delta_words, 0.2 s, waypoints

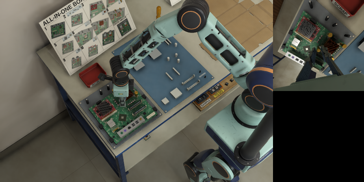R -85 1449 718, -1 100 0, 3 0 100, 23. Base. Camera 1521, -2 88 47, 100 2 0

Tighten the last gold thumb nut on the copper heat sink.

R right 0 tipaway 0 close 23 B500500500
